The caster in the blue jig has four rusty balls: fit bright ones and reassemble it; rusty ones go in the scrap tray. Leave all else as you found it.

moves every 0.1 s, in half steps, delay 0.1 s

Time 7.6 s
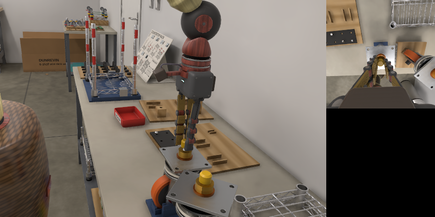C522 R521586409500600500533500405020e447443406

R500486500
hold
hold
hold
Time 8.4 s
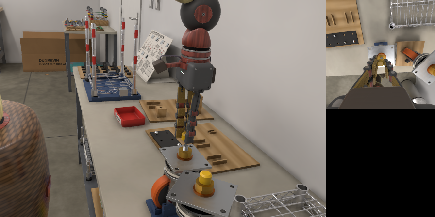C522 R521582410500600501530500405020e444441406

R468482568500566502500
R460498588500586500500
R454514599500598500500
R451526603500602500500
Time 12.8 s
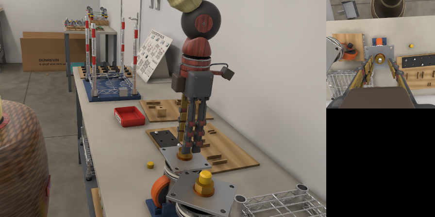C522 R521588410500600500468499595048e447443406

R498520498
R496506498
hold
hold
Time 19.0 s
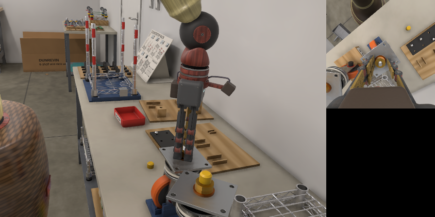C522 R521592410500600500524500597042e449446406

R500498498500610500500
R498498498500618500500
R498496500500618500500
R498498500500618500500
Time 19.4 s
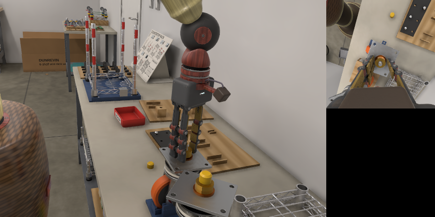C522 R521592409500600500579500562042e450446406

R498496500500618500500
R498498498498620500500
R498496498498618500500
R498498498500618500500
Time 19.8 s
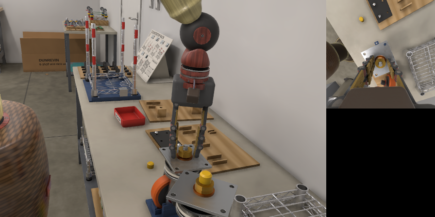C522 R521592409500600500599500484042e449446406

R498496500500618500500
R498498498500620500500
R500496500500618500500
R498498498500618500500
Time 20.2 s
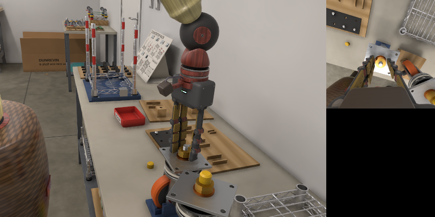C522 R521592409500600500556500417042e449446406

R498496500500618500500
R498498498500618500500
R498496500500618500500
R498498498500620500500
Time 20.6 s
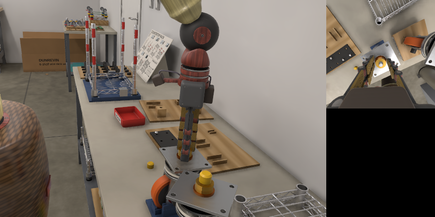C522 R521592409500600500477500403042e449446406

R498496500500620500500
R498498500500618500500
R498496500500618500500
R498498498500618500500
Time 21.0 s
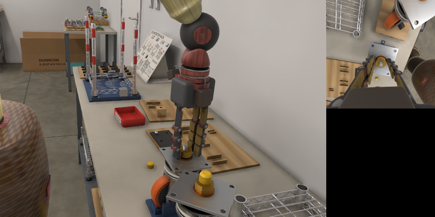C522 R521592409500600500413500451042e449446406

R498496498500618500500
R498498498500616500500
R498496500500582500500
R498496500500538500500
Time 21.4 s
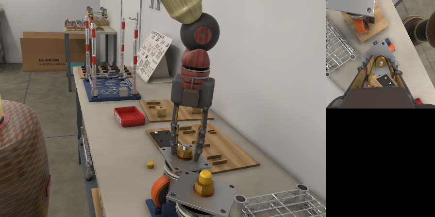C522 R521592409500600500405500530042e449446406

R498496500
hold
hold
R498498498500500500485
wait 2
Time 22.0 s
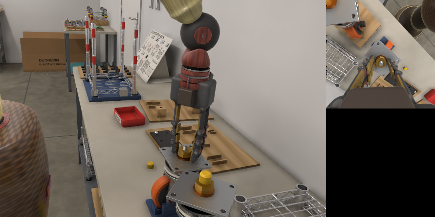C522 R521592409500600500411500546042e450446406

R498496500
hold
hold
hold
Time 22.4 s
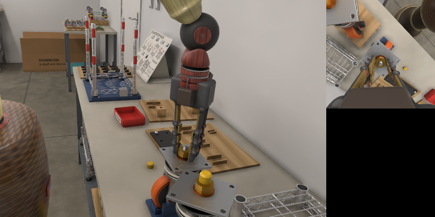C522 R521592409500600500411500546032e449446406

hold
R500496498500482498494
R500496498500440498500
R500496498500402500500
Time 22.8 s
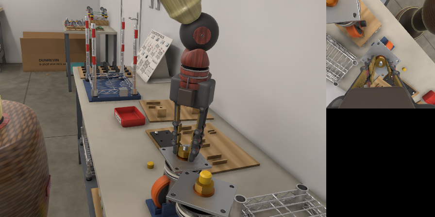C522 R521592409500600500408500538032e449446406

R500496498500384500500
R500496498502380498500
R500496498502380500500
R500496498500380500500
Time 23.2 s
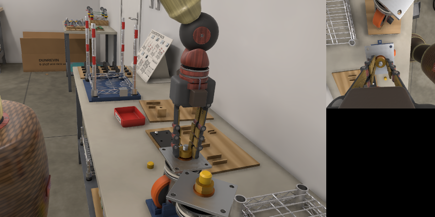C522 R521592409500600500408500461032e449446406

R500496498500380498500
R502496500500380498500
R502496500500382498500
R502496500500382498500
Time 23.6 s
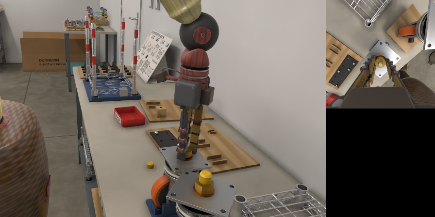C522 R521592409500600500466500406032e449446406

R502496500502380498500
R502496500502380500500
R502496500500380500500
R500496500500380498500
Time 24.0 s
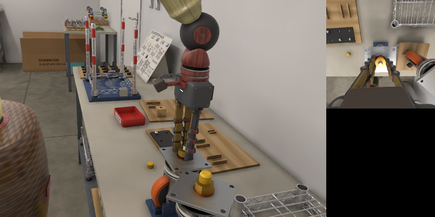C522 R521592409499600500545500411032e449446406

R500496500502380498500
R500496500502380498500
R500496500500380498500
R500496500500380498500
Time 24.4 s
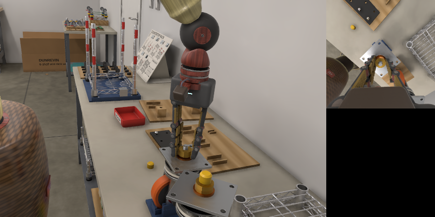C522 R521592409500600500596500473032e449446406

R500496500500382498500
R500496500500382498500
R500496500500382500500
R500496500502380500500
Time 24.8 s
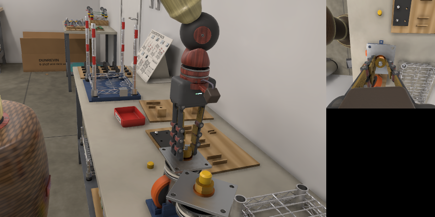C522 R521592409500600500585500552032e449446406

R498496500502380498500
R498496500502398498500
R498496500500442498500
hold
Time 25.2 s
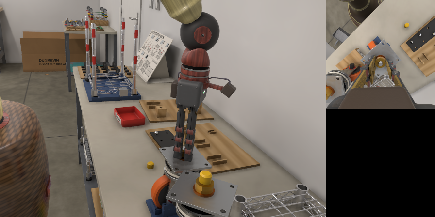C522 R521592409500600500527500596032e449446406

hold
R498496500502500500510
hold
hold
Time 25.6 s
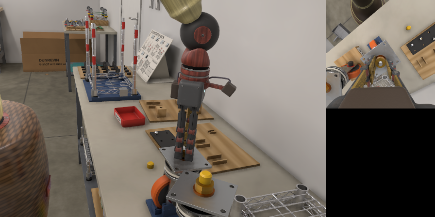C522 R521592409500600500524500597032e449446406

R498496500500500498500
hold
hold
R498498498500502500500
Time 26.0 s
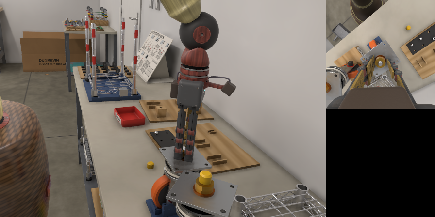C522 R521592409500600500524500597042e449446406

R498498498500536500500
R498498498500580500500
R498496500500610500500
R498496500500618500500
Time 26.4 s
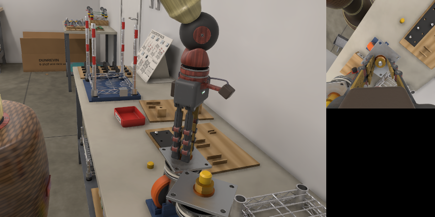C522 R521592409500600500556500583042e449446406

R498496500500620500500
R498498498500620500500
R498498498500618500500
R498498498500618500500
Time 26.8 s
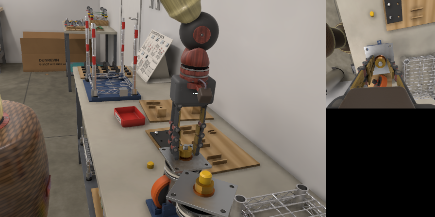C522 R521592409500600500599500515042e449446406

R498496500500618500500
R498496500500618500500
R498496500500618500500
R498498498500618500500
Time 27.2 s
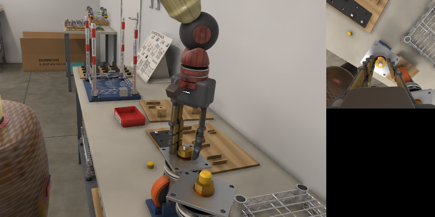C522 R521592409500600500578500438042e449446406

R498498498500618500500
R498496498500618500500
R498496500500620500500
R498496500500620500500
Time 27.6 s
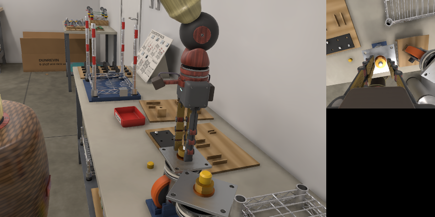C522 R521592409500600500508500400042e449446406

R498498500500618500500
R498498498500618500500
R498496498500618500500
R498496498500618500500
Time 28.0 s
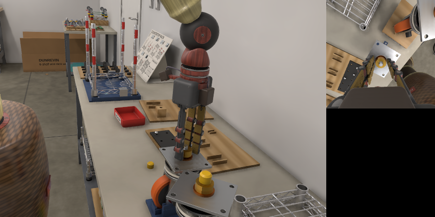C522 R521592409500600500432500427042e449447406

R498496500500618500500
R498498500500618500500
R498498500500618500500
R498496498500616500500
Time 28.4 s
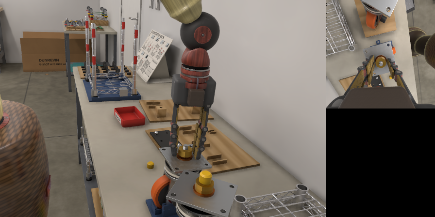C522 R521592409500600500400500500042e449447406

R498496498500582500500
R498496498500538498500
R498498500
hold
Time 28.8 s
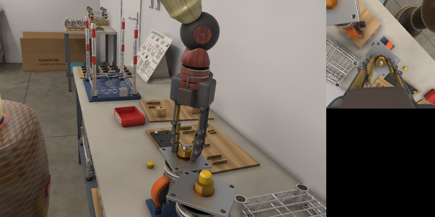C522 R521592409500600500411500546042e449447406

hold
R500496500500500500485
hold
R498496498
hold
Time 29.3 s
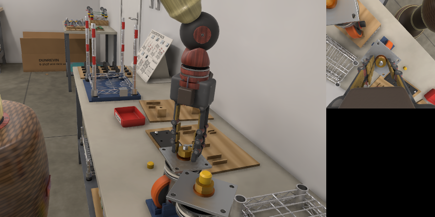C522 R521592409500600500411500546042e449446406

hold
hold
hold
hold
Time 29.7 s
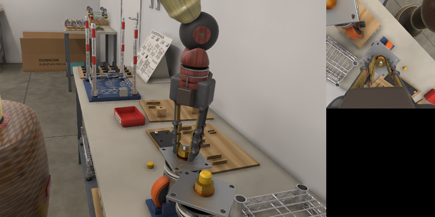C522 R521592409500600500411500545032e449446406

R500498498500482500494
R500496498500440500500
R500496498500402498500
R500496498500384498500
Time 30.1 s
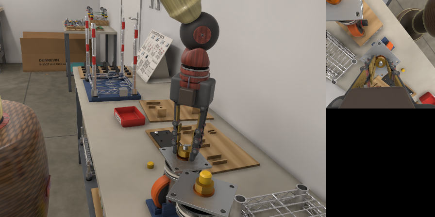C522 R521592409500600500405500531032e449447406

R500496498500380500500
R500496498500380500500
R500496498502380500500
R500496500502380500500
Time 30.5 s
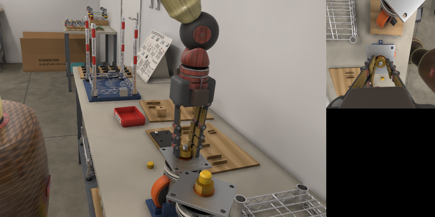C522 R521592409500600500408500462032e449447406

R500496500500380498500
R500496500500380498500
R500496500500380498500
R500496500502380500500
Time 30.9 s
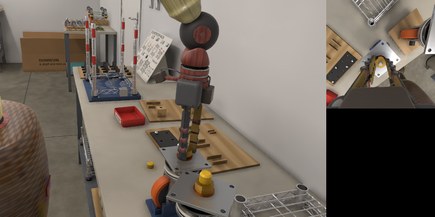C522 R521592409500600500475500403032e449447406

R500496500502380500500
R500496500502380498500
R500496500502380498500
R500496500500380498500
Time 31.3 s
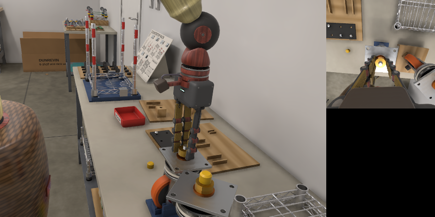C522 R521592409500600500554500416032e449447406

R500496500500382500500
R500496500500382500500
R500496500502382498500
R500496500502380498500
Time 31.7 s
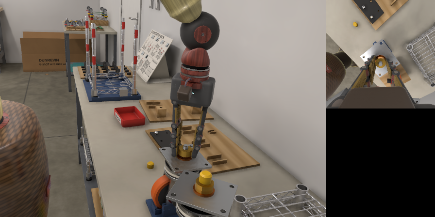C522 R521592409500600500598500483032e449447406

R500496500500380498500
R500496500500380498500
R500496500500382498500
R500496500500382498500
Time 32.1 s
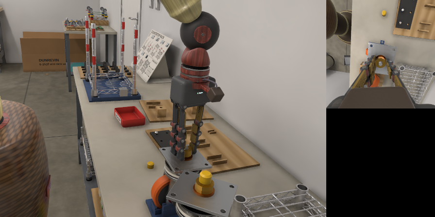C522 R521592409500600500585500552032e449447406

R500496500500398498500
R500496500502440498500
hold
hold
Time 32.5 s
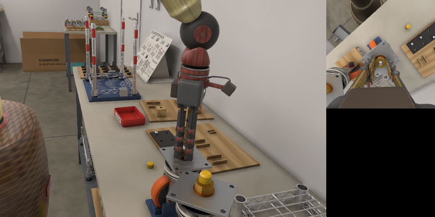C522 R521592409500600500527501596032e449447406

hold
R500496500500500500510
hold
hold
hold
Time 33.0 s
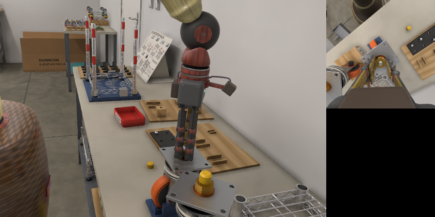C522 R521592409499600500523501597032e449447406

R498496498
hold
R496498498500518498500
R498498500500560500500
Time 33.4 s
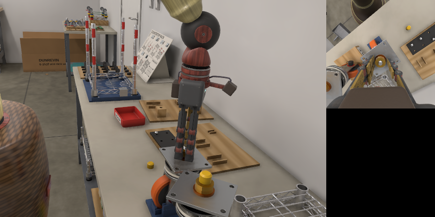C522 R521592409500600500524500597042e449447406

R498496500500598500500
R498496500500616500500
R498496498500618500500
R498498498500618500500
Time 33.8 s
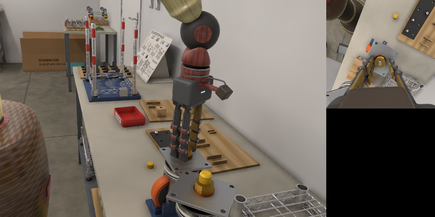C522 R521592409500600500572500569042e448447406

R498498498500618500500
R498498500500618500500
R498496500500618500500
R498496500500618500500
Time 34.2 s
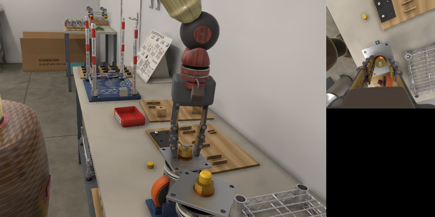C522 R521592409500600500600500495042e448447406

R498496498500620500500
R498498498500620500500
R498498498500618500500
R498498500500618500500
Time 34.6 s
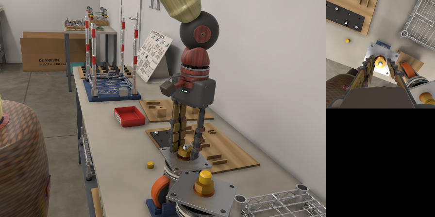C522 R521592409500600500571500430042e448447406

R498496500500618500500
R498496500500618500500
R498496498500618500500
R498498498500618500500
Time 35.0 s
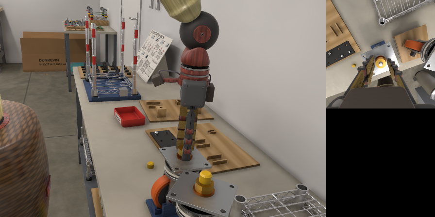C522 R521592409500600500487500401042e448447406

R498498498502620500500
R498498500502620500500
R498496500500618500500
R498496500500618500500
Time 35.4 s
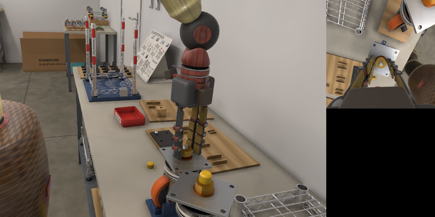C522 R521592409500600500418500443042e448447406

R498496500500618500500
R498498498500618500500
R498498498500600500500
R498496500500560500500
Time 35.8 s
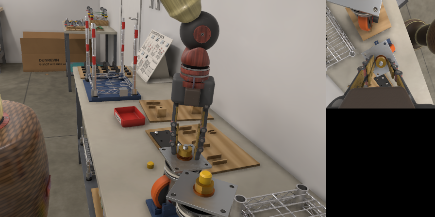C522 R521592409500600500401500511042e448447406

R498496500
hold
hold
R498498498500500500485
hold
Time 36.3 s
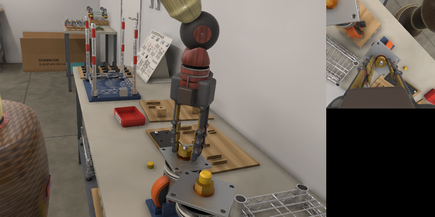C522 R521592409500600500411500545042e448447406

hold
R498496500
hold
hold
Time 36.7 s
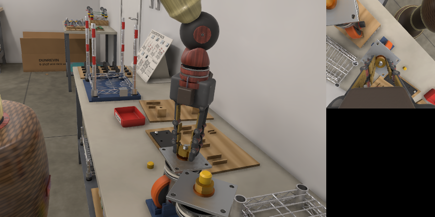C522 R521592409500600500411500546032e448447406

hold
R500496498500500500494
R500496498500482500500
R500496498500440498500
R500496498500402498500
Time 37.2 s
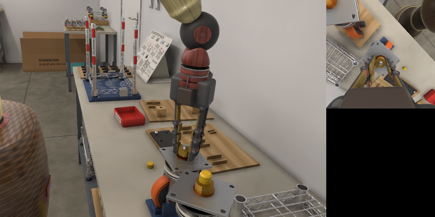C522 R521592409500600500409500542032e449447406

R500496498500384498500
R500496498500380500500
R500496498500380500500
R502496498502380500500
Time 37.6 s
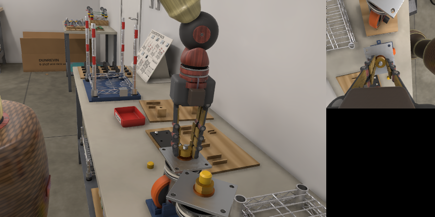C522 R521592409500600500404500472032e448447406

R502496498502380500500
R502496498500380498500
R502496500500380498500
R502496500500380498500
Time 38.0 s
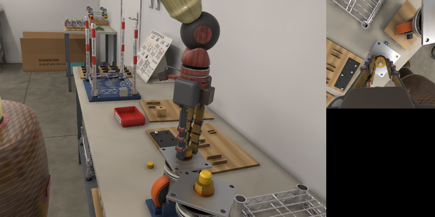C522 R521592409499600500456500410032e449447406

R502496500502380498500
R502496500502380498500
R500496500502380498500
R500496500500380498500
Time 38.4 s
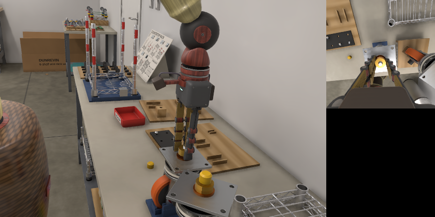C522 R521592409500600500526500403032e449447406

R500496500500380498500
R500496500500380500500
R500496500502380500500
R500496500502380498500
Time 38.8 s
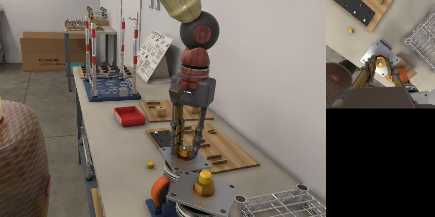C522 R521592409500600500593500462032e448447406

R500496500502380498500
R500496500500380498500
R500496500500380498500
R498496500500380498500
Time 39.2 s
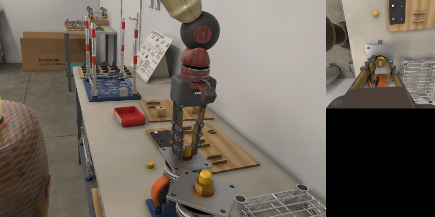C522 R521592409500600500594500533032e448447406

R498496500500380498500
R498496500500398498500
R498496500502440500500
hold
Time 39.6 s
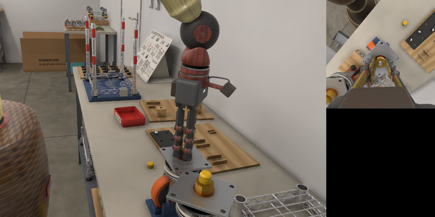C522 R521592409500600500533500595032e448447406

Re512494501
hold
hold
R498496498500500498510
